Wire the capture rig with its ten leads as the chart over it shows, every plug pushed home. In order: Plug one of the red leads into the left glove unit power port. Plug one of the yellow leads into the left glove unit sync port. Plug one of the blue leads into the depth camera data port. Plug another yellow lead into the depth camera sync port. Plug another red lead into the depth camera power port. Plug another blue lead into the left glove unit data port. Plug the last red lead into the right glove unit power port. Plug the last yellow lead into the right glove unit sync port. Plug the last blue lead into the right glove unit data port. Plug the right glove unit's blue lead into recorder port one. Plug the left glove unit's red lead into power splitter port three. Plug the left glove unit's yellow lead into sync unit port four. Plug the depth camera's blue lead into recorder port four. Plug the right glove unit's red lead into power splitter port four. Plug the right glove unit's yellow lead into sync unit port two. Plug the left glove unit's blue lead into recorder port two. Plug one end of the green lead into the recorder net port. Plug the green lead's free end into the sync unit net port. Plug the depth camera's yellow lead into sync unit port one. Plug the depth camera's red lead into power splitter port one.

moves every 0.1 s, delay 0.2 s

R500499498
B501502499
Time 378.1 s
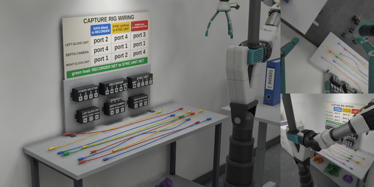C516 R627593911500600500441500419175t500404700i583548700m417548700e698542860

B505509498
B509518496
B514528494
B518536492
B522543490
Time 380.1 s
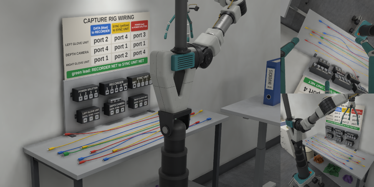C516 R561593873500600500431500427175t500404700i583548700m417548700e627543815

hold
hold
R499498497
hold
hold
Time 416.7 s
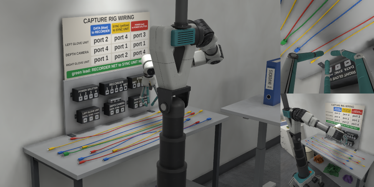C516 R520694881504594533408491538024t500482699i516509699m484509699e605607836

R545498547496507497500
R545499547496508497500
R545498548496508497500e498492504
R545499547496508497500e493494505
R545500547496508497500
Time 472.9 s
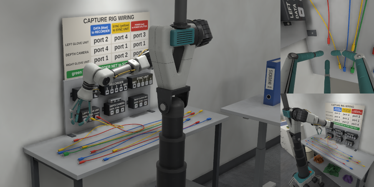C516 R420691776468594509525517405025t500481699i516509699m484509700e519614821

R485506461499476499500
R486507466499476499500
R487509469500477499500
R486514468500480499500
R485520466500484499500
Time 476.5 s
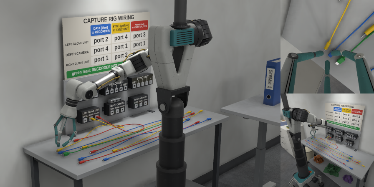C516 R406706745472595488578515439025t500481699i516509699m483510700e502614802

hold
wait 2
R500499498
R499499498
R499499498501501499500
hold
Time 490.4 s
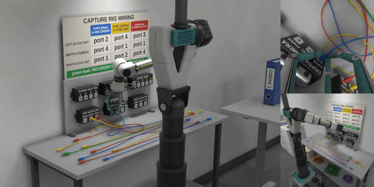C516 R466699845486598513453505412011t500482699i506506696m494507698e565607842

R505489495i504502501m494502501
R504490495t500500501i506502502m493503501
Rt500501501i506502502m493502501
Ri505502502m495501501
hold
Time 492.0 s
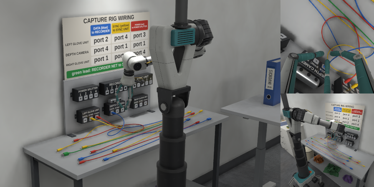C516 R483689846489598516438506422023t500482699i515509700m485509699e580602844

R545501529501523498500
R548501531501523498500e534489497
R549502532501523499500e533486497
R549502533501523499500
R549502533501523499500
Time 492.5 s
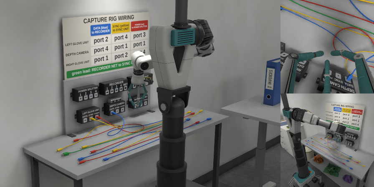C516 R500690858497598519417508445023t500482699i516509700m484509699e591600843

R549501533501523498500
R549501533501523498500
R549502532501523499500
R549502533502523499500
R549501533502523499500
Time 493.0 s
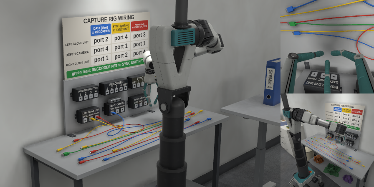C516 R522691873506598520403510477023t500482699i516509700m484509699e603595841

R549501533501523498500
R549502533501523498500
R549502533501523499500
R549502533501523499500
R549501533502523499500
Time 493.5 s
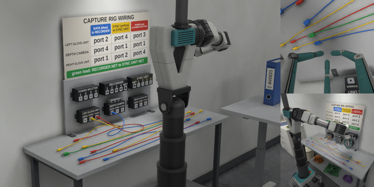C516 R546693890515597518402512515023t500482699i516509700m484509699e613591838

R546501531502523499500e503494500
R540502527502523498500e499497501
R535502524501522498500
R532504521501520499500
R531508520501516499500
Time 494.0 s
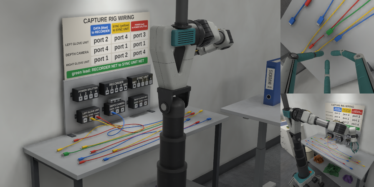C516 R565695903522597513413513547023t500482699i516509700m484509699e614589838

R532515520501512499500
R528520518501509499500
R522523514501507500500
R514519509501505500500
R507511503
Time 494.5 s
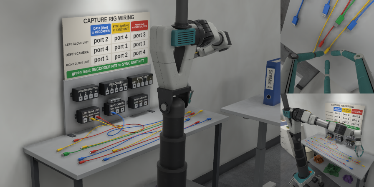C516 R578702912525596509424514563023t500482699i516509700m484509699e612592839

hold
hold
hold
hold
hold
R499507498
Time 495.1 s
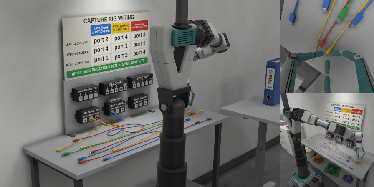C516 R579705913525596509425513565023t500482699i516509700m484509699e610594839

R498516498500501499500
R498523498
R498524499
R501521499501500500500
R502519498
R505517498
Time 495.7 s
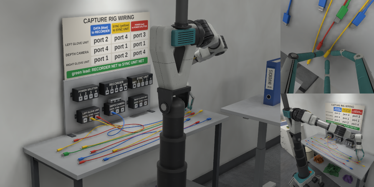C516 R579713913526596508426514565023t500482699i516509700m484509699e606599839

R504515498
R505513498i504502502
Ri507504504
Ri510506506
Ri512507507
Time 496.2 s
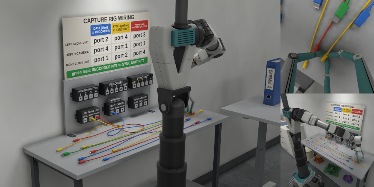C516 R579717913525596510425513565018t500482699i509505695m484509699e604601839

Ri513508508m499501501
Rt500499501i515509508
Rt500504500i505503505m504498500
Rt500505500i503502504
Rt500506500
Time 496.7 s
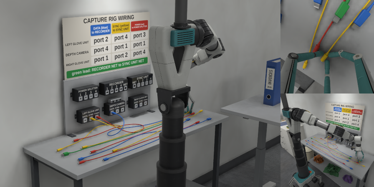C516 R579717913525596510425513565019t500481700i509505695m484509700e604601839

Rt500499500i507504504m504497500
Rt500499500
Rm504498500
hold
hold
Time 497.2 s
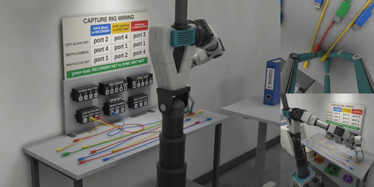C516 R579717914525596510426513566013t500483699i508504696m488506699e604602839

hold
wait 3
Rt500506499i499501502m507497498
Rt500518494i485492496m521488491
Rt500528488i473485487m534481482
Rt500530487i472482484m533481481
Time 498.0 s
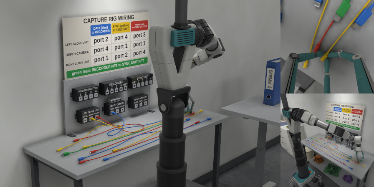C516 R580717913526596510426513566007t500485699i505505695m493504697e604602839

hold
R501508497m531481483
R501507497
R501504497
R501502497
R501499497
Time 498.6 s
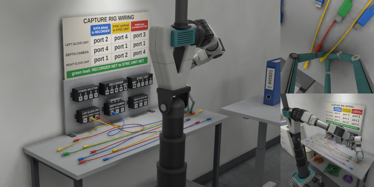C516 R580718913526596510426513566004t500487697i504505695m495504696e604601839

R501495497
R501492497
R500487498
R499483498t500521493i481487491m522485489
R499480498t500519493i483488492m520486490
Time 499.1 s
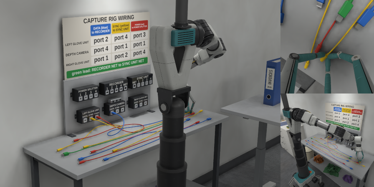C516 R581717913526596509426514565004t500487697i504505695m496505696e606600839

R500477498
R500475498
R499473498e505487501
R500477498
hold
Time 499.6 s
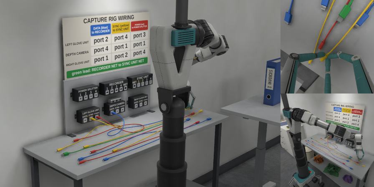C516 R581708913526596509425513565005t500487698i504505696m496505697e610595838

hold
hold
R500498499
hold
hold
hold
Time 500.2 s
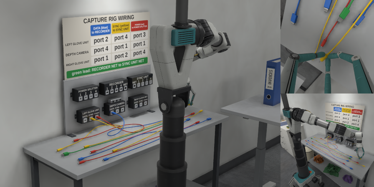C516 R581704913526596509426514565005t500487698i504505696m496505697e611593838

R490492491500496500500
R479485483500491500500
R465478477500486500500
R456476476500483500500
R451477481500480500500
R450480485499478500500
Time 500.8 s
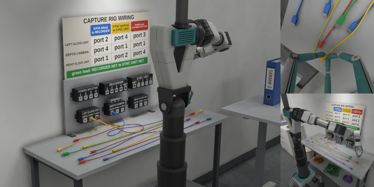C516 R573699908524596512419514557005t500487698i504505696m495505697e613591838

R446482486499478500500
R443484484499478500500
R445487479500478500500
R452491475500478500500e487503505
R459494471500478500500e491501504
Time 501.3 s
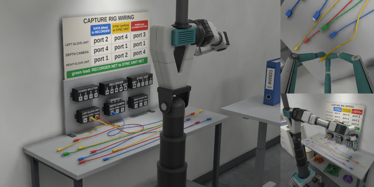C516 R552692902520596518406514531005t500487698i504505696m495505697e609592840

R463496469500478500500t500519493m520485489
R463498464499477500500
R461498459499476500500
R459499455499476500500
R459499454500476500500
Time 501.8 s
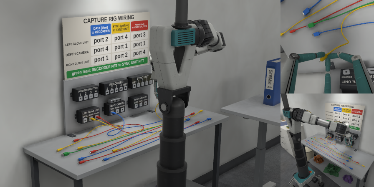C516 R533690891513596523401514498005t500487698i504505696m495505697e605593841

R458499454500477500500
R458498455499477500500
R458498455499476500500e482508503
R459499455499476500500e480505504
R459499455500476501500
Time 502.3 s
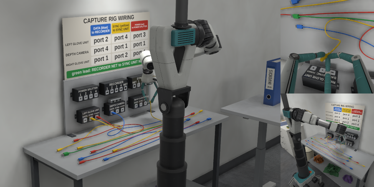C516 R513690870504596526409514460005t500487698i504505696m495505697e597598842

R460499457500477501500
R464500462500477500500
R468501468499477500500
R468504474499479500500
R467507480500483500500
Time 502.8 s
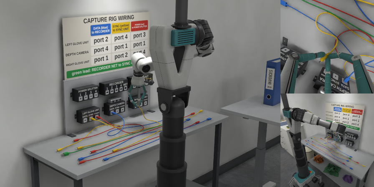C516 R495690852495597525429514431005t500487698i504505696m495505697e587601843

R465513489500488500500
R467517499500492500500
R474518507500495501500
R482515509500496501500
R491509507
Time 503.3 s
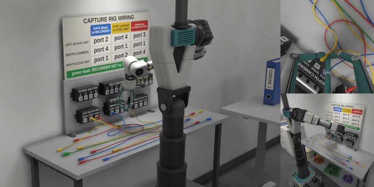C516 R481695847490597523445514417005t500487698i504505696m495505697e576606843

hold
hold
hold
R498499501
R497499502500500499500
R495499503
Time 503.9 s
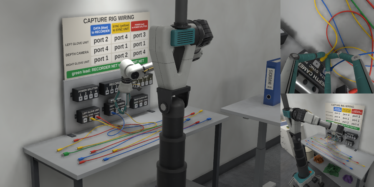C516 R477699849488597523447513416005t500487698i504505696m495505697e574607842

R495499503
R495498504
R495498504
R495498504
R496498503501500500500
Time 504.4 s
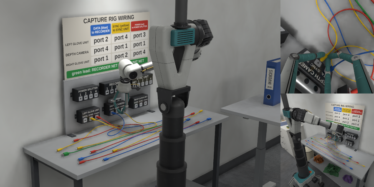C516 R476699851489597522448514416005t500487698i504505696m495505697e572607842

R498498502503500502500
R499498500506500505500t501520493i479486489m522483488
R500499499508500507500t501523491i476484486m525481485
R500500498508500508500t501526490i472482484m528479483
R500499498t501527489i470482483m529478482
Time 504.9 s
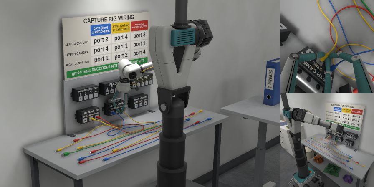C516 R474699852486596526447515416004t500487698i505505696m496505697e573608842

Rt501527489
Rt501527489i471482483
R499498500501500501500
hold
hold
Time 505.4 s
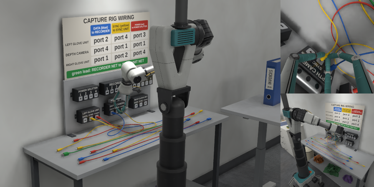C516 R474699852481593531446517417004t500487698i504505695m497504697e576609842

hold
R497497502
R495497503e497495502
R493496505e496495502
R492496506
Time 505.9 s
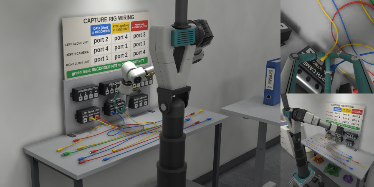C516 R474699853481593531446517417004t500487698i505504695m497504697e575609842

R492496506
R491495507
R490495508
R489494509t501527489i470483483m526477482
Rt500528488i471482484m528480482
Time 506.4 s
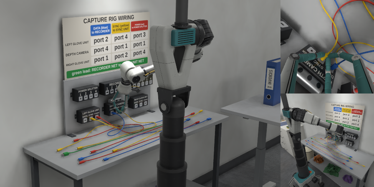C516 R473699854481593531446517417004t500487698i506505696m498505696e573608842

hold
R496496502
R500499498
R502501497t500522491m524480484
R504503496t500520492i473478484m520486487
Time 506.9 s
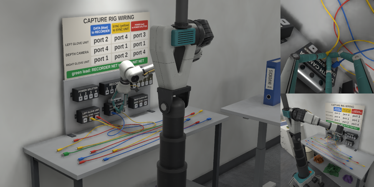C516 R471698855480593532446517417000t500495694i506506697m503501694e573608842

R503503496t500521492i481481487m511490493
Rt500516495i492487495m502498503
Rt500484508i523505513m473515520
Rt500489507i520503512
Rt500493506
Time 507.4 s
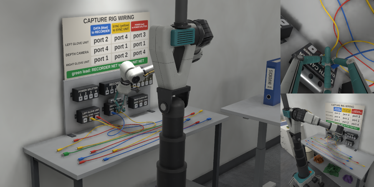C516 R472699854480593532446517417018t500503694i484500690m524488684e574608842

R501500501
R501501501500500500500t500499500i504492501m488504506
R501501501t500499500i504492501m488504506
Rt500505498i499489498m493501503
Rt500513494i489484491m503495497
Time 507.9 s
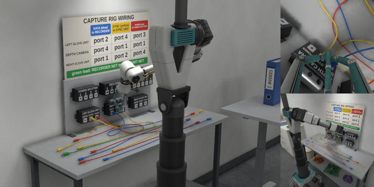C516 R471698853480593531446516417006t500500697i491505696m516494691e574608842

Rt500505498i499490498m493501503
Rt500502499i503491499m489503505
Rt500500501i506493502m486505507
Rt500497502i510495503m483507509
Rm483506508
Rt500498501m484506507
Ri508494502m485505507
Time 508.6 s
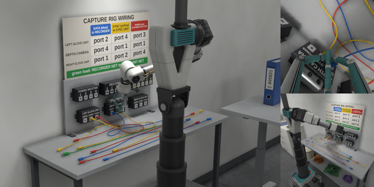C516 R471698853480593531447516417006t500500698i491505696m516494691e574608842

Rt500499500i506493501m487505506
Ri508494502m485505507
Rt500497501i509495502m484506507
Ri510495503m483507508
Ri510495502
hold
hold
Ri509495502
Rm484506507
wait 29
R502501500t500496501i508499502m483507507
R503501500t500490502i514502503m476510508
R504501499t500483502i521507503m469515508
R504500499t500480502i522507502m467515508
R506500500t500480502i514502500
R506498500t500480503i507498500
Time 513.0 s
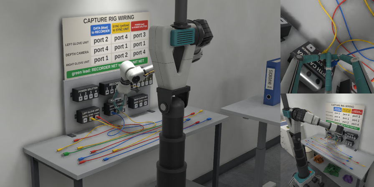C516 R471698852479593531447516417009t500493697i511512699m493506697e574608842

R507495500t500480504m493503501
R508492499t500480504m494502501
R504491496t500501500m495501501
Rt500507499m499500500
Rt500508499m501499500
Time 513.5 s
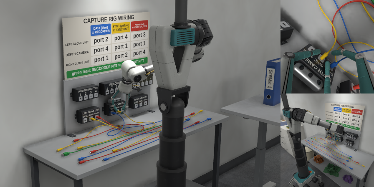C516 R474696852480593531446516417035t500471700i518510699m480511700e576607842

Rt500504500m502499500
hold
hold
R507490493500502500500t500501500i499499500m502499500
R517482490500505500500t500509497i489494496m511494496
R530479493500507500500t500502500i499499500m502499500
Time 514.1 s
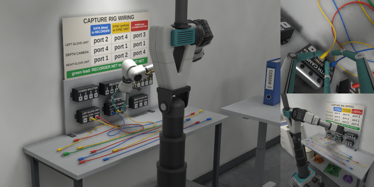C516 R474696852480593531446516417029t500479699i518510699m482510700e577607842

R539483501500509500500t500508498i490494497m511494497
R538489507499513500500t500497501i505503502m495503502
R534494510498518500500t500497501
R534498514498521500500m493504502
R538500519498523500500
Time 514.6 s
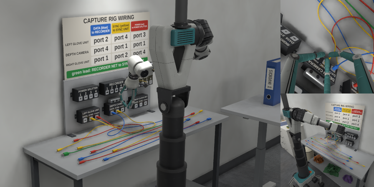C516 R488689852484593533435516425016t500485698i512507698m488507698e588603842

R546501524499523499500
R550502526498524500500e531486496
R551502527498523500500e531483496
R551502528499523500500
R551502527499523500500
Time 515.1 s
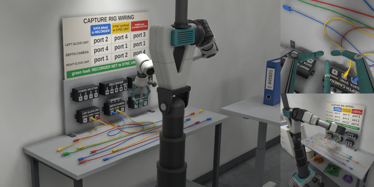C516 R507690862496594534414514451024t500482699i516509699m484509699e600599841

R552502528498523500500
R552502528498524500500
R552501529498523500500
R552502528499523500500
R552501528499523500500
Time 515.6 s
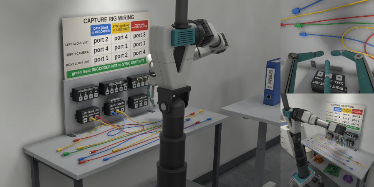C516 R530691875507595531402512483024t500482699i516509699m484509699e612593838

R553502528499524500500
R552501528498523500500
R552501529498523500500
R551501528498523500500
R547502526499523500500
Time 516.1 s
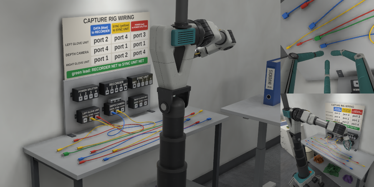C516 R553693887516596524402512517024t500482699i516509699m484509699e620588835

R541502523499523500500
R536504520499522500500
R533506518499520500500
R533512518499515500500
R533517517499511500500e494504503
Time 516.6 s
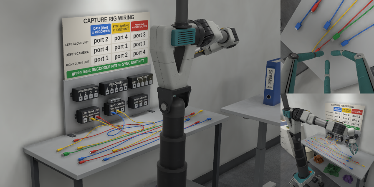C516 R572695898523596515414513549024t500482699i516509699m484509699e621587835

R528522514500508499500
R520521510500507500500
R511515505
R505507501
hold
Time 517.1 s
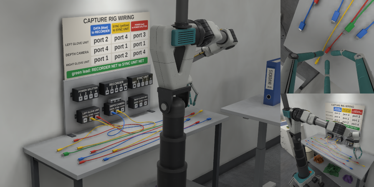C516 R584703905525596510422514562024t500482699i516509699m484509699e619589836

hold
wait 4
R499497499
hold
hold
hold
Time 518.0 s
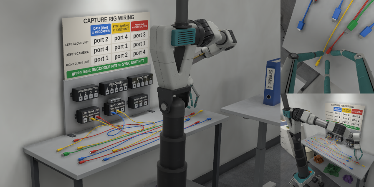C516 R584705905525596510423514562024t500482699i516509699m484509699e619589836

R499509498
R497519498
R497525498
R498524499501500499500
R501522498
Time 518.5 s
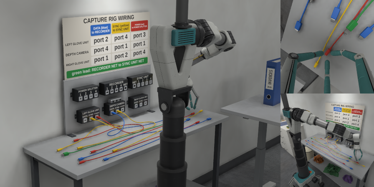C516 R584709905525596509423514562024t500482699i516509699m484509699e617591836

R503520497501500500500
R505517498
R506515497
R506513497i504502503
Ri507504505
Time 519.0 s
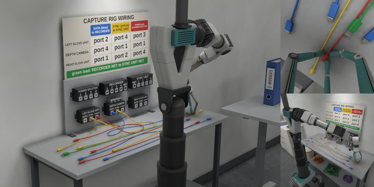C516 R584717905524596511423513562020t500482699i511506695m484509699e614596836

Ri510505506
Rt500498501i511505507
Ri513506507
Ri515507508
Ri517509508
